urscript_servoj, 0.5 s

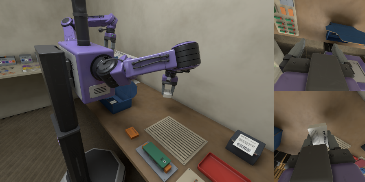R joints 124 51 47 109 -50 -83 28, 487 -245 151, 0 0 -100, 68 -73 0, 51. L joints 170 62 41 124 0 -126 94, 331 259 361, -15 0 -99, 0 -100 0, 94. Torso joints 756. Base. Camera -179 -711 563, 57 68 -46, 78 -63 5
servoj([2.1726, 0.8950, 0.8260, 1.9036, -0.8769, -1.4526, 0.4953]) # right
rq_move(117) # right
servoj([2.9668, 1.0800, 0.7069, 2.1656, -0.0046, -2.1991, 1.6391]) # left
rq_move(0) # left
set_torso([0.756])
set_base([0.000, 0.000, 0.0000])

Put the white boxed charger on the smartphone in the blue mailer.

servoj([2.1712, 0.8942, 0.8264, 1.9018, -0.8775, -1.4517, 0.4942]) # right
rq_move(127) # right
servoj([2.9639, 1.0784, 0.7078, 2.1639, -0.0063, -2.1976, 1.6372]) # left
set_base([-0.113, 0.000, -0.0008])
